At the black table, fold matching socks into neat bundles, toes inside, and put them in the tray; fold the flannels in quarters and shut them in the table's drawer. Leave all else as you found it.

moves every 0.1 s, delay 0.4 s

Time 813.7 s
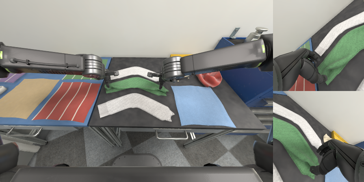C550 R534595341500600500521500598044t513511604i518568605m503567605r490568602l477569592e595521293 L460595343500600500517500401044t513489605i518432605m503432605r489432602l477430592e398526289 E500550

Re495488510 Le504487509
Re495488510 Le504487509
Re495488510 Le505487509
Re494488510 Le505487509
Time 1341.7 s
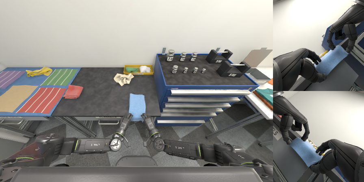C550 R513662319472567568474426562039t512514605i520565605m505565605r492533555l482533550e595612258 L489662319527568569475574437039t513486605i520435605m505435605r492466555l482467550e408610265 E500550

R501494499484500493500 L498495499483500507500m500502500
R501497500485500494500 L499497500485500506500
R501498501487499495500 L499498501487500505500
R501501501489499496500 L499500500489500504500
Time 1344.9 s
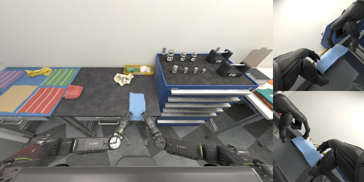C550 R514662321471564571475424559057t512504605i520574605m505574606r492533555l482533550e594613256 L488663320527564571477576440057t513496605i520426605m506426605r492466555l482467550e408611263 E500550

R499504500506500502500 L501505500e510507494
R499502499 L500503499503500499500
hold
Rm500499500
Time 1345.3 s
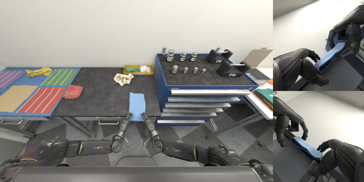C550 R513665321467551579480414547058t512504605i520574605m505575606r492533555l482533550e589616256 L489665321531552580481586452058t513496605i520425605m506425605r492466555l482467550e413614263 E500550

R500501500500500500500 L500500500m499502501
Rm500498500
hold
Li500503500m500503500
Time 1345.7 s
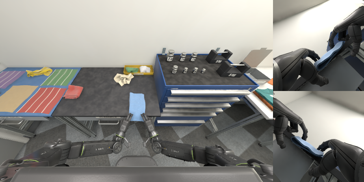C550 R513665321467550580481413546058t512504605i520575605m505575606r492533555l482533550e587617256 L488666321531550581481587454059t513496605i520424605m506424605r492466555l482467550e415616261 E500550

Rm500498500
Ri500499501m500497499
Li500503501
R500499499t500504500i500494500m500494500 Lt500496500i500507501m500506500
R499498500i500497500 L500499500i500506500m500505500
Ri500497500 L501498501t500496500i500504500
R499497501t500503500i500496500m500495500 L501498501t500496500i500498500m500505500
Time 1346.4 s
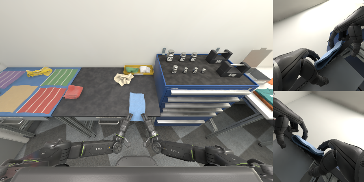C550 R513666321467550580481413546058t512504605i520575606m505575605r492533555l482533550e587617257 L489666321531550581481587454058t513495605i520425605m505425606r492466555l482467550e415616261 E500550

R499497501t500503500m500495500 L501497501t500496500m500505500
R499496501t500503500i500496500m500495500 L501496501t500496500m500505500
R499496501t500504500i500496500m500495500 L501496502t500496500m500505500
R499496501i500495500m500495500 L501496502t500496500i500499500m500505500
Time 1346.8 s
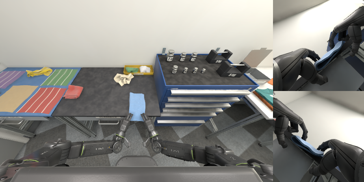C550 R513665322467550580481413546052t512508605i520573606m505572605r492533555l482533550e587617257 L489665322531550581481587454052t513491605i520427605m505428606r492466555l482467550e414616261 E500550

R499496502t500504500m500495500 L501496502m500506500
R499496502t500504500i500495500m500494500 L500496501t500496500m500506500
R499496501t500504500i500495500m500494500 L500496501i500499500m500506500
R499496501t500504500i500494500m500494500 L500496501t499496500m500506500
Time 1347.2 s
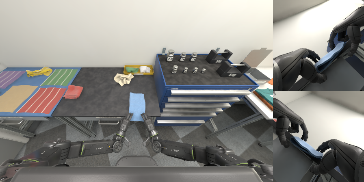C550 R512664322467550580481413546042t513512605i520568606m505567606r492533555l482533550e588617257 L489664322531550581481586453045t513486605i520424606m505432606r492466555l482467550e414615262 E500550

R499496500t500504500i500494500m500494500 L501495501i500499500m500507500
R499494499t500505500i500494500m500494500 L501494499t500496500i500499500m500507499
R499494498t500505500i500494500m500493500 L501494498t500496500m500507499
R499494498t500505500i500494500m500493499 L501495497t500496500i500499500m500507499
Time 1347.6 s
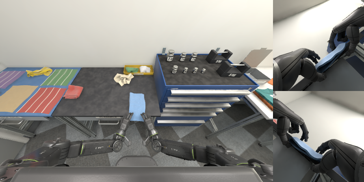C550 R512663323467550580481413546034t513516605i520563606m505562606r492533555l482533550e588617257 L489663323531550581481586453040t513483605i520423606m505437606r492466555l482467550e414615262 E500550

R500495498t500505500i500493500m500493499 L501495497t500496500i500499500m500506500
R500496497t500505499i500493499m500493499 L501496497t500496500m500506500
R500496497t500506500i500493500m500494500 L501496498t500496500i500498500m500506500
R499496497t500505500i500494500m500494500 L501496497t500496499m500507499
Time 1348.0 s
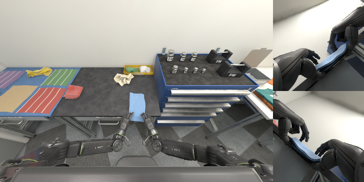C550 R512661323467550580481413546020t513522605i520555606m505555606r492533555l482533550e589616257 L490661322531550581481586453032t513478605i520422606m505445606r492466555l482467550e413615262 E500550

Rt500504500i500494500m500494500 L501496498t500495500m500507499
Rt500505500i500493499m500493499 Li500498500m500507499
Rt500506500i500493499m500493499 L500499499t500496500m500507499
R500499499t500507499i499493498m500492498 Lt500494500m500508499
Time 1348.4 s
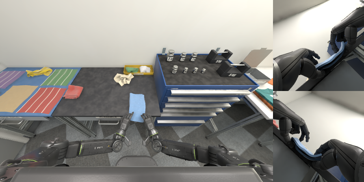C550 R512660322467550580481413546008t513528605i520548606m505549606r492533555l482533550e590616256 L490660322531550581481586453026t513474605i520421606m505451606r492466555l482467550e412614261 E500550

Rt500504499m500496498 Lt500493499i500499499m499503498
Rt500512497i498494498m499492496l501500499 Lt500492499
Rt501518494i497492497m499490495r500500498l501500498 Lt500492497i499501500m499508496
Rt501521492i496490496m498488494 Lt501488496i499505501m499512496r500500498l500500498
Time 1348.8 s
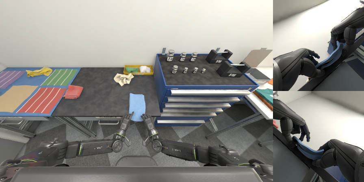C550 R512659322467550580481413546004t513528606i521544606m506546608r492533555l482533550e590616256 L490659322531550581481586453025t513473606i520419606m506453608r492466555l482467550e412614261 E500550

Rr500500497l500500498 Lt502483493i499508501m499515494
Rl500500498 Lr500500497l501500498
Rr500500498 Ll501500498
Rr500500498l501500498 Lr500500498
Rr500500498 Lr500500498l500500498
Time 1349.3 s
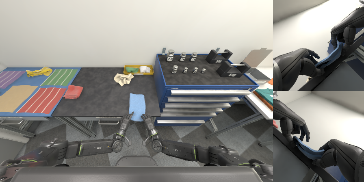C550 R512659322467550580481413546002t512530605i520543606m503546607r492533553l482533548e590616256 L490659322531550581481587454018t513469605i519424606m506452607r492466553l482467549e412614262 E500550

R500499499r500500498l500500498 L500499499r500500498l500500498
R500493499498500500500r500500498l500500498e506497503 L500493499498500500500r500500498
R500486499497500500500r500501498 L500486499496500500500r500500498l500499498
R500481500494500500500l500501498 L500480500494500500500r500499498
R501478502493500500500 L500477501493500499500l500499498
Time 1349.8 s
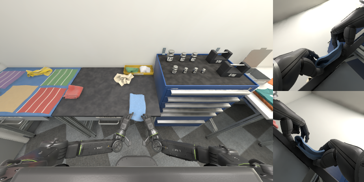C550 R512659322467550580481413546002t512530605i520543606m503545607r492533550l483533546e590616256 L490659322531550581481587454017t513468604i519426606m506452607r492467551l482467546e412614262 E500550

R500477505491500500500r500501499 L500477504491500500500
R501478508490500500500l500501499 L500478507490500500500r500499499l500499499
R500479510489500500500 L499479511489500500500
R500480512488500500500r499501499 L500480512488500499500
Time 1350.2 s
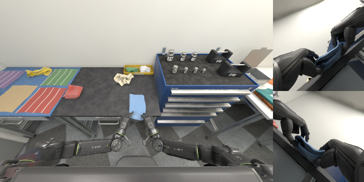C550 R512653322467555577481417552002t512530605i520543606m503545607r492534548l482534543e594613257 L490653322531556577481583448015t514467604i519426606m506453607r492466548l482466544e408612261 E500550

R500480513488500500500 L500480514488500499500r499499499e491486512
R500481514487500500500 L500481514487500499500
R500482515487500500500r500501500 L500483515487500500500
R499484516486499500500 L500484516486500500500r500499500
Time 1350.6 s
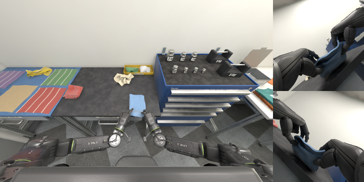C550 R512647325468565569480424562002t512530605i519543606m503545607r492535547l482535542e597610258 L490647325531565569482576437014t514467604i519426606m506453607r492465547l482465543e404608263 E500550

R500485517486500500500 L500485517486500500500
R500487518486500500500 L500486517486500500500
R500489517486500500500e503484525 L500489518486500500500
R500491517486500500500 L500491517486500500500
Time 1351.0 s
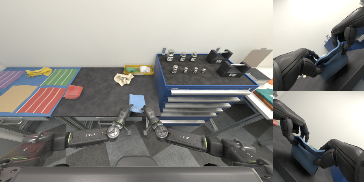C550 R512642330467574558480434573002t512529605i519543606m503544606r491536547l482535542e599607262 L490642330532574559482566427014t514466604i519426606m506454607r491464547l482465543e402604267 E500550

R500492517486500500500 L499493517486500500500
R500493517486500500500 L499494517487500500500
R500495517487500500500t503520493 L499495517487500500500
R500496516488500500500 L500495516488500500500e503483520
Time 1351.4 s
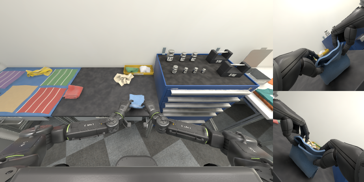C550 R512639335468582548480445581001t512529605i519543606m503544606r492536547l482535542e600602269 L490639335532582548482555418014t514466604i519426606m506454607r491464547l482465543e401600273 E500550

R500497515489500500500 L500496515489500500500
R500497514490500500500 L500497514490500500500
R500497512491500500500 L500498512491500500500
R500498511492500500500 L500498510492500500500
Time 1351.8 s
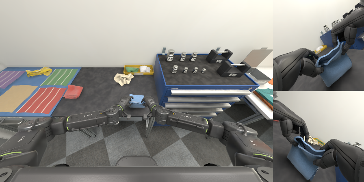C550 R512638340468588535480458588002t512529605i519542606m503544606r492536547l482535542e600597276 L490638340532588535482542411013t514466604i519426606m506454607r491464547l482465543e401595278 E500550

R500498507 L500498507
L500498503497500500500
hold
hold
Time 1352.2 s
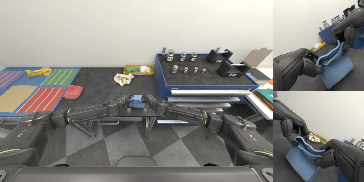C550 R511637344467591525480468593001t511529605i519542605m503544606r492536547l482535542e599594281 L490638344532591526482533407013t514466604i519426606m506454607r491464547l482465543e402591283 E500550

hold
hold
hold
hold
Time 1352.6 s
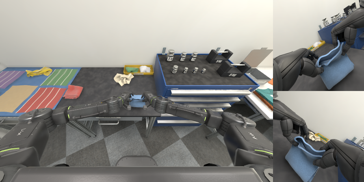C550 R511637346467592523480470593001t512529605i519542605m503544606r492536547l482535542e598593282 L490637345532592523482530406013t514466604i519426606m506454607r491464547l482465543e403590284 E500550

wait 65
R500500503497500500500 L500501504497500500500
R500501507494500500500 L500502509494500500500
R500503512491500500500 L500503514491500500500
R500505514489500500500 L500503517489500500500
R500505516487500500500 L500504519487500500500
R500506517486500500500e489483522 L500506520486500500500
R500507518485500500500 L499508521485500500500e515482521
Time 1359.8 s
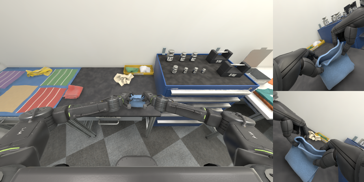C550 R511638348467593517480476595001t512529605i519542605m503543606r492536547l482535542e598592284 L490638348532593517482524405013t514466604i519426606m506454607r491464547l482465543e404588286 E500550

R500509518485500499500 L499509521485500500500e518482522
R500511518484500499500 L499510521484500500500
R500512518484500500500 L500512520484500500500
R500513517484500500500 L500513519484499500500
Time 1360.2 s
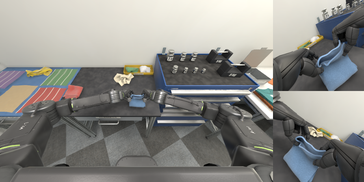C550 R511640352467594504480489597001t511529606i519542605m503543606r492536547l482535542e594587290 L490640354532595504482510402013t514466604i519426606m506455607r491464547l482465543e407584292 E500550

R501514516485500500500 L499514518485499500500
R500515513486500500500 L499515516486500500500
R500515512488500500500 L499515514488500500500
R500514510489500500500 L500514512489500500500
